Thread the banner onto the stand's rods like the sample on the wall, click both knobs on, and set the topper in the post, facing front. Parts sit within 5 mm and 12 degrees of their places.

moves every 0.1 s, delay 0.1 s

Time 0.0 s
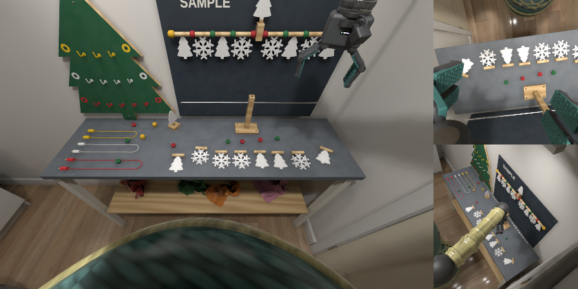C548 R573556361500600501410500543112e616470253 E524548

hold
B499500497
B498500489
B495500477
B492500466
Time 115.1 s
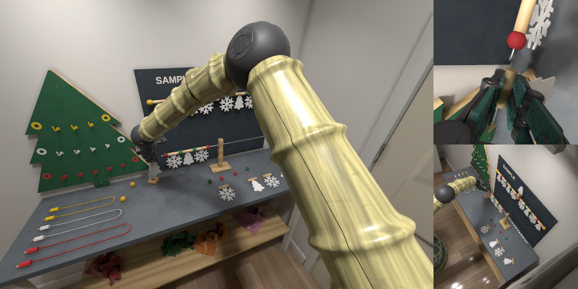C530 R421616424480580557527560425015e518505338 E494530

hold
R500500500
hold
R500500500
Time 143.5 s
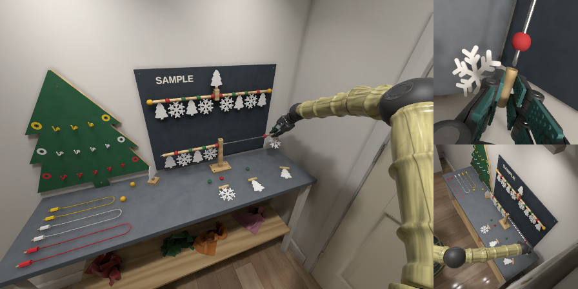C530 R594616486480580557474440576015e610527341 E494530

R494500498501500500500
R494499498
R494499497
R494499498
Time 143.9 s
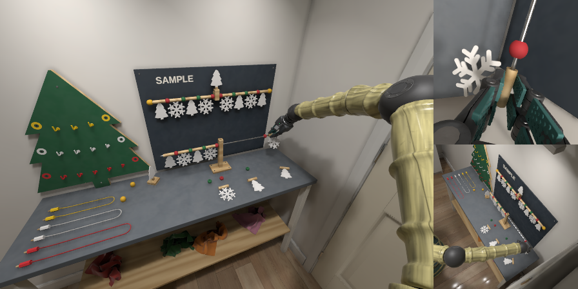C530 R592616485480580557474439575015e609526340 E494530

R495499498
R497499498
hold
hold
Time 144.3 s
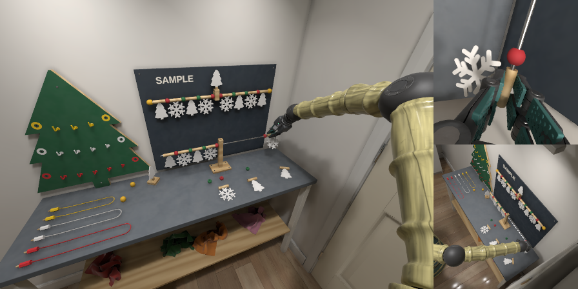C530 R590616484480580557474439575015e609525340 E494530

hold
R496499499
R493499497
R487499495
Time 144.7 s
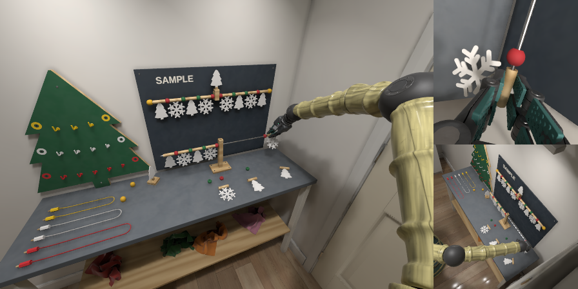C530 R589616484480580557474439575015e608524340 E494530

R482499493
R478499492
R475499491
R477500491
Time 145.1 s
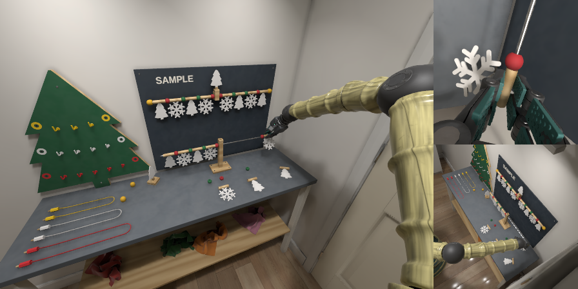C530 R581616481480579557474439575015e603519340 E494530

R480500492
R486499495
R491499497500500500512
hold
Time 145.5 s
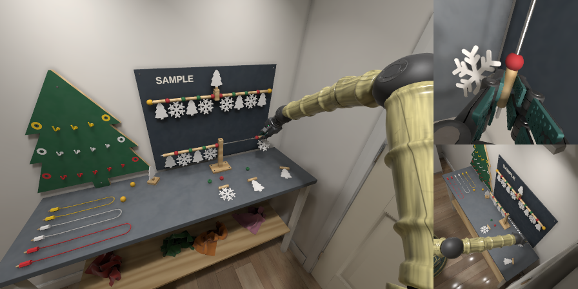C530 R574616479480579557474439575016e600516340 E494530

hold
hold
hold
hold
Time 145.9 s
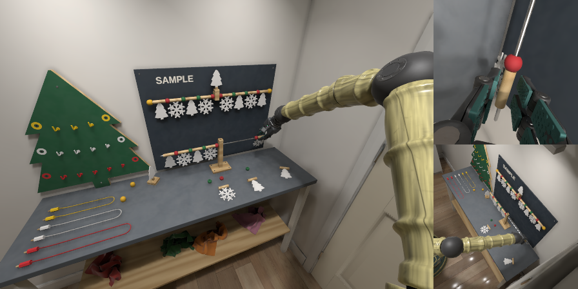C530 R573616478480579557474439575027e599516339 E494530

hold
R500496497
R501493493499500501513
R501492485497500504500
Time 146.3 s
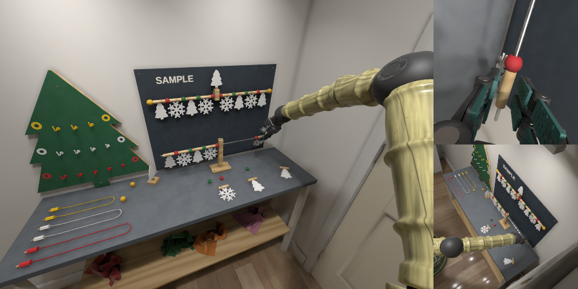C530 R573615478480580557474439575027e600514338 E494530

R501494477494501507500e524498487
R500500470490501512500e534505485
R496508465486501517500
R489516466483501521500
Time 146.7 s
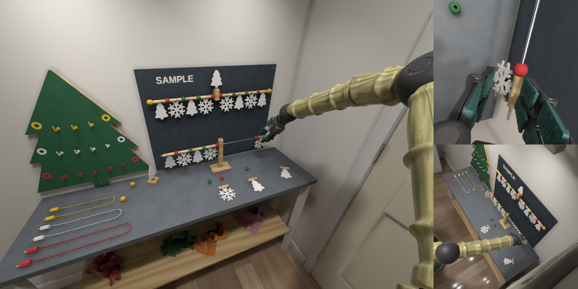C530 R573614467469582548483445582040e613516332 E494530

R482523470481501523500
R475528477480501524500
R470531483481501524500
R468533486481501524500
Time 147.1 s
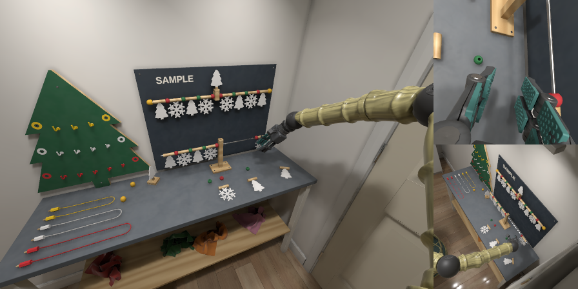C530 R564625455442577527501467594040e624532335 E494530

R470533488482502523500
R474532491485502519500e505550516
R480531495488501516500
R487528499492500511500
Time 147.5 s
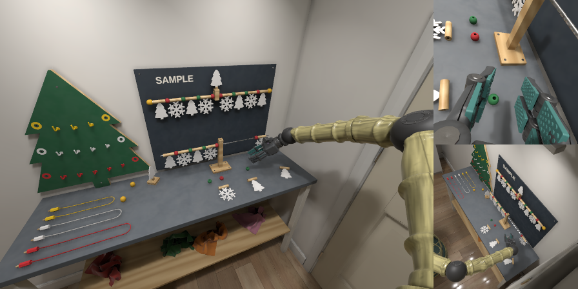C530 R552639451421560512509493599040e625553341 E494530

R492524502496500507500
R495515502498501504500
R499509501
R499504500
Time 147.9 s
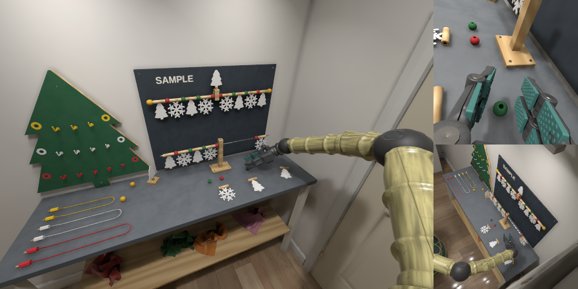C530 R549648451416553509510500599040e624561344 E494530

R499501500
hold
hold
hold
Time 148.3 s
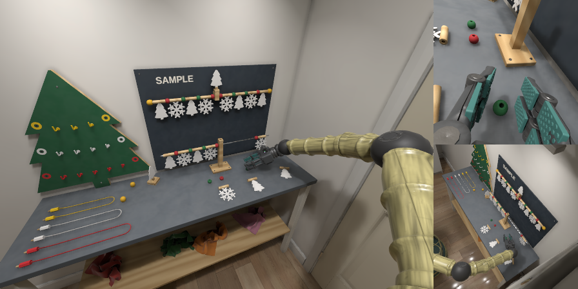C530 R549649452416553509511500599040e624561344 E494530

R499500500
R499501500
R499502501
R499503501
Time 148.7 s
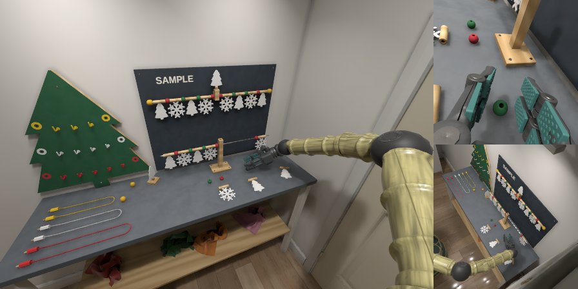C530 R549649452416553509511500599040e623562344 E494530

R499503501
R499504500
R499504500
R500505500
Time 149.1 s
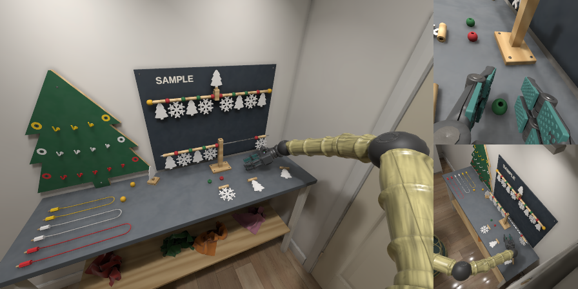C530 R549651452416553509511500599040e623563345 E494530

R500504500
R499504499
R499504499
R499505499
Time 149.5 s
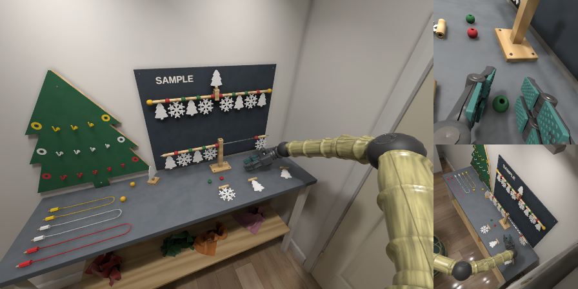C530 R549653452416553509511500599040e623564345 E494530

R500505500
R500505500
R499499500
hold
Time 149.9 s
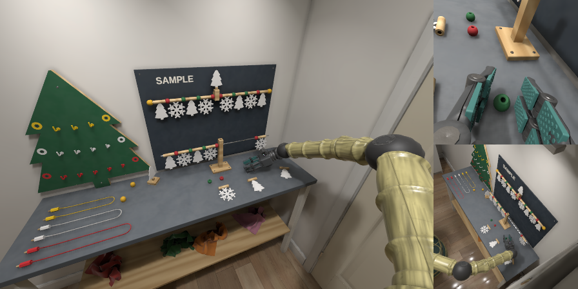C530 R549654452416553509510499599040e623565346 E494530

hold
R500500499
hold
hold
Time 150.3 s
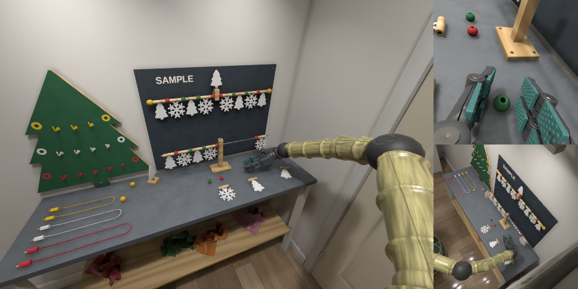C530 R549654452416553509511500599040e623564346 E494530

R500500500500500500480
hold
hold
hold
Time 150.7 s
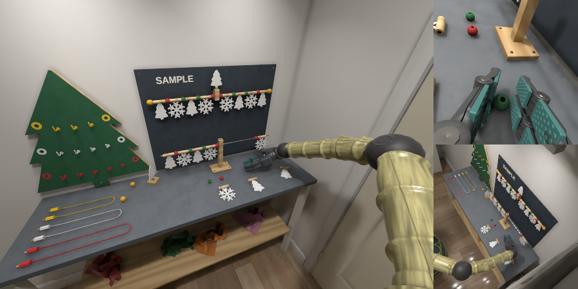C530 R549654452416553509511500599022e623565346 E494530

R499497499
R499494499499500500497
R500487498
R501480495
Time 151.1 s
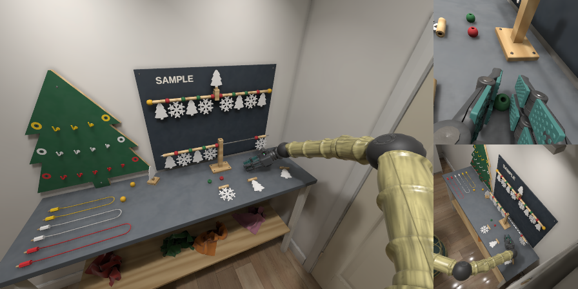C530 R549653452416553509511501599022e623563345 E494530

R503475492
R504476488
R503482490
R501491495
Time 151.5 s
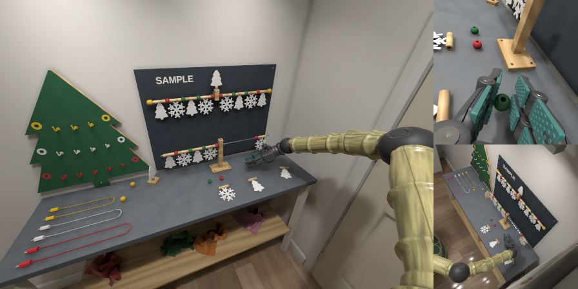C530 R550643448416553509511500599022e627555341 E494530

R500498499500499500500
hold
R499500500
hold
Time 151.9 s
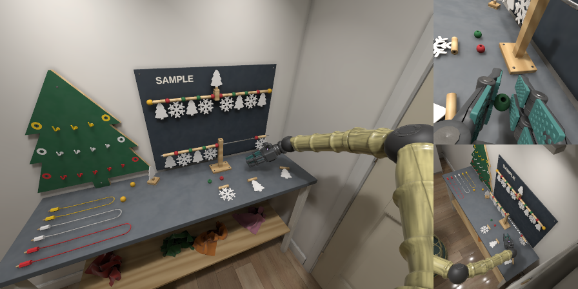C530 R550642447416553508510500599022e627555340 E494530

hold
R504497502501500496500
R509493504503500492500
R515486507505499486500
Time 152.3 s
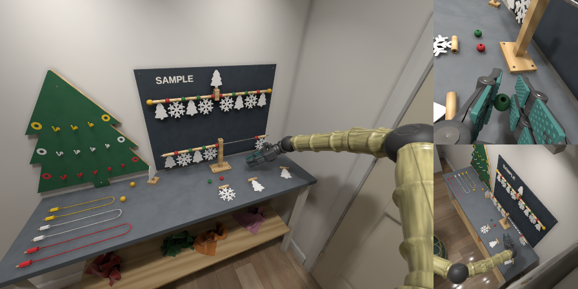C530 R552641448418556509510499599022e626552340 E494530

R522482509506499480500
R528477513508499475500
R532474514509499472500e474449495
R534472516509498470500
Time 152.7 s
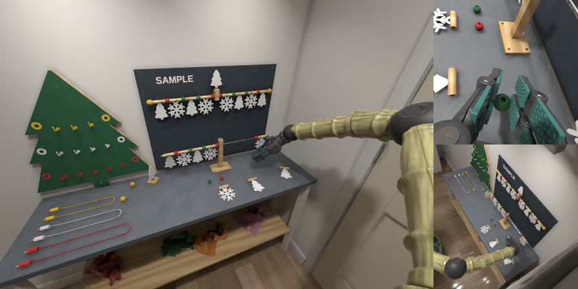C530 R563633453439578515506486599022e618532338 E494530

R535473516509498470500
R534473518510499469500
R532473519510499469500
R527475521509499471500
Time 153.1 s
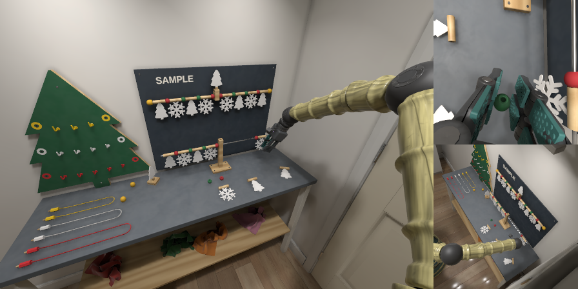C530 R578622460477594526495472596022e599513338 E494530

R522479524508499473500
R517483528508499474500e440489511
R512486530508499475500e439498513
R507490531508499476500e438507516
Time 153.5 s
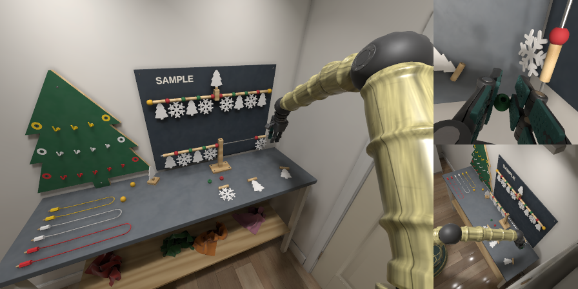C530 R588613471513592536481466592022e575508342 E494530

R502495530507500478500e441515517
R498502526506500483500e452519516
R495510520504499488500e463521515
R494516513
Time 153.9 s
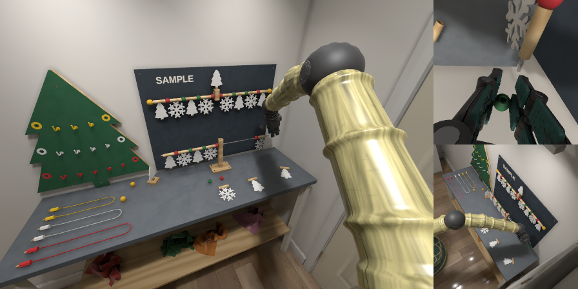C530 R589612482537582544470466589022e556515350 E494530

R493518508501500497500
R494515504
R495509502
R498503500
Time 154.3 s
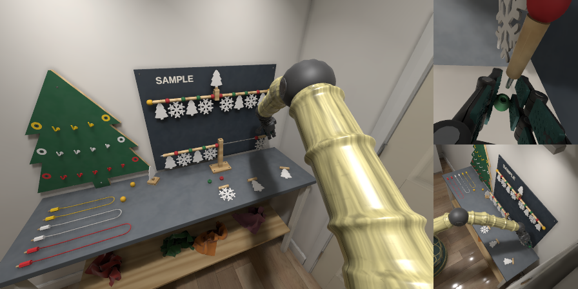C530 R587619486541580545469466589022e552521353 E494530

hold
hold
R499500500
hold
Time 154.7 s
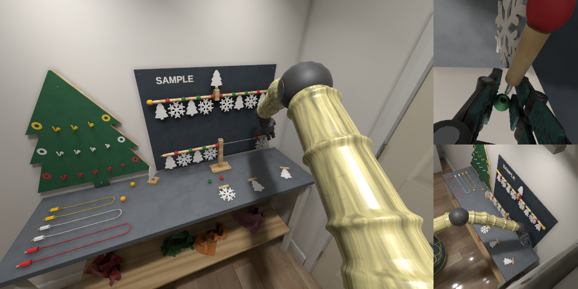C530 R586619486541579545469466589022e552521353 E494530

hold
hold
R498499499
R496499498
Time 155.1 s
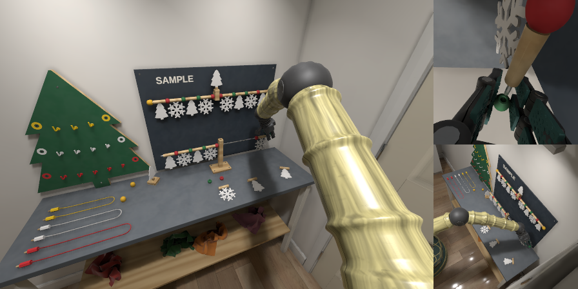C530 R586619486541580545469466589022e551521353 E494530

R494499498
R494500498
R495500498
R496500498
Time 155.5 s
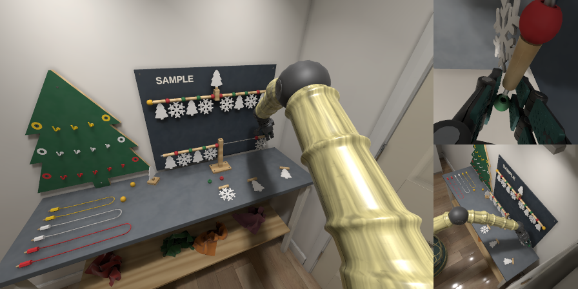C530 R584619485541579545469466589022e549520352 E494530

R495499498
R495499497
R495500498
R494500498
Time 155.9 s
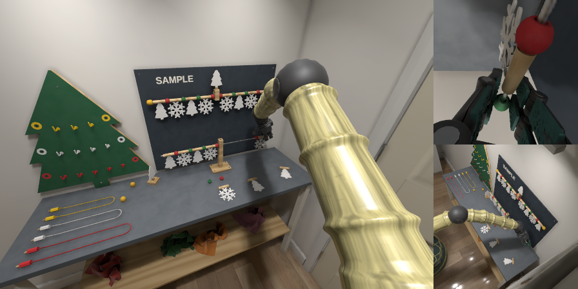C530 R582619484541579545469466589022e548519352 E494530

R494500498
R495499498
R496499498
R498500499
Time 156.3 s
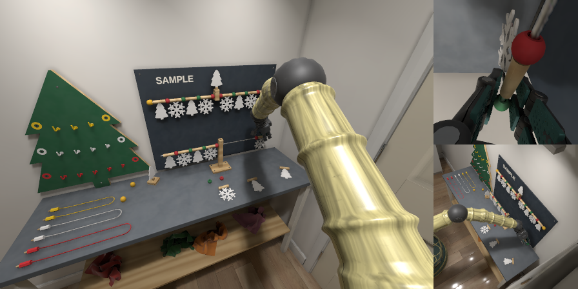C530 R580619484541579545469466589022e546519351 E494530

hold
hold
hold
hold
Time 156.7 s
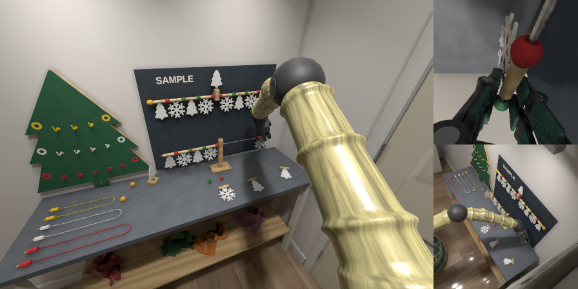C530 R579619484541579545469466589022e546519351 E494530

hold
hold
hold
R499500499
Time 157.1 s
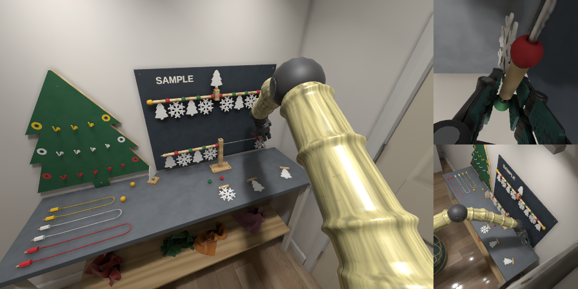C530 R579619484541580545469466589022e546519351 E494530

R494500497
R488500496
R484499495
R485499495500500500518
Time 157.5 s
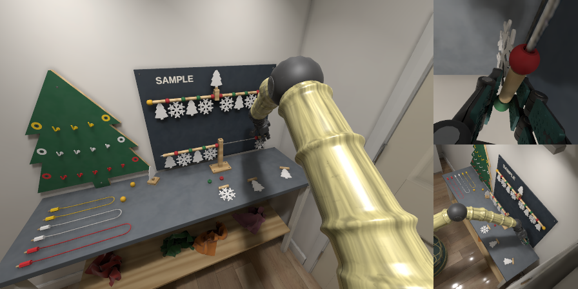C530 R576620482541579545469466589022e542518351 E494530

R491499496
hold
hold
hold
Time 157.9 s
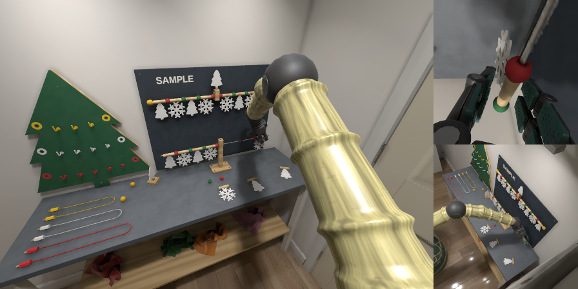C530 R573619481541579545469466589040e541517350 E494530

hold
hold
R500500500
hold
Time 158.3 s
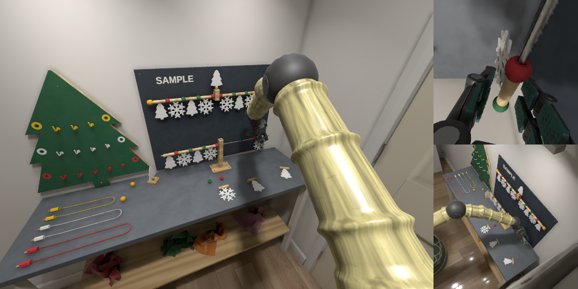C530 R573619481541580545469466589040e541517350 E494530

hold
hold
hold
hold
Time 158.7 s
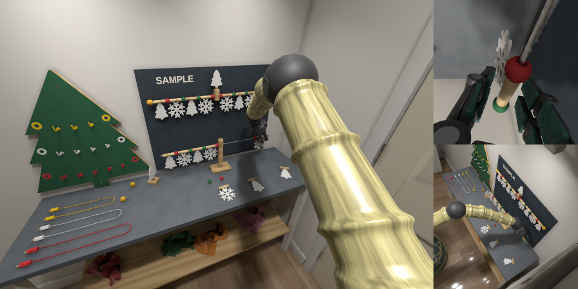C530 R573619481541580545469466589040e541517350 E494530

hold
hold
hold
hold
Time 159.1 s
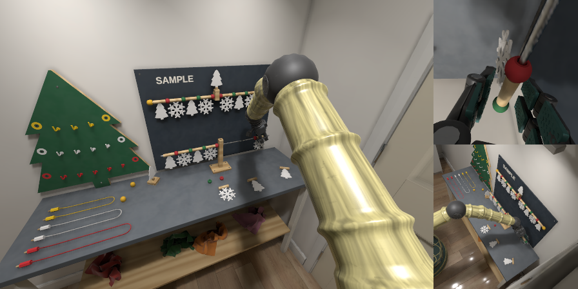C530 R573619481541580545469466589040e541517350 E494530

hold
hold
hold
hold
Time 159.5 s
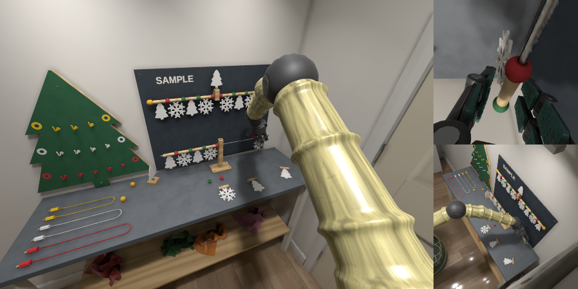C530 R573619481541580545469466589040e541517350 E494530

hold
hold
hold
hold
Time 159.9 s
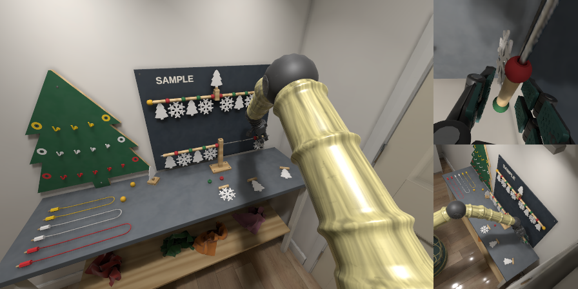C530 R573619481541580545469466589040e541517350 E494530

hold
hold
hold
hold
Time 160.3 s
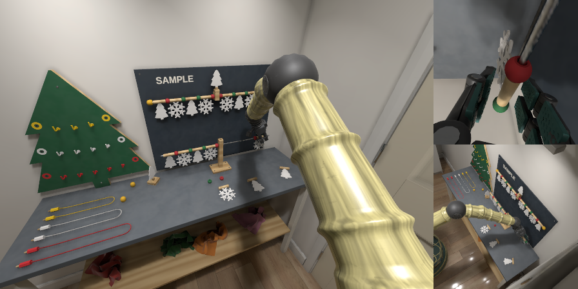C530 R573619481541580545469466589040e541517350 E494530

hold
hold
hold
hold
